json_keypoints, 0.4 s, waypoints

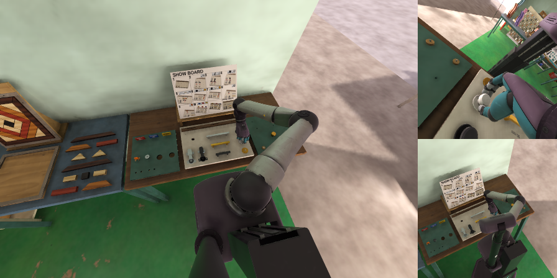R 428 -173 932, -1 -2 -100, -100 -6 1, 25, tips 16 24 125, 24 63 126, 7 64 125, -10 42 56, -22 42 51. Base. Head -12 60. Camera 9 140 1752, 49 -10 -87, -20 -98 0
{"arm": {"points": [428.3, -170.2, 1051.8, 450.1, -171.5, 931.7, 405.0, -174.1, 932.0], "thumb": [15.6, 23.7, 124.6], "index": [24.0, 63.4, 125.8], "middle": [6.5, 64.4, 125.1], "ring": [-9.7, 42.5, 55.8], "little": [-21.9, 41.6, 51.3]}, "base": [0.0, 0.0, 0.000], "head": [-0.201, 1.049]}

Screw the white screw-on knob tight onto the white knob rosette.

{"arm": {"points": [430.3, -171.8, 1051.2, 439.7, -182.2, 931.1, 417.1, -162.7, 931.4], "thumb": [16.6, 36.6, 121.7], "index": [22.8, 57.2, 123.9], "middle": [6.4, 61.0, 123.9], "ring": [-9.8, 42.7, 55.5], "little": [-21.5, 41.6, 51.4]}, "base": [0.0, 0.1, 0.000]}
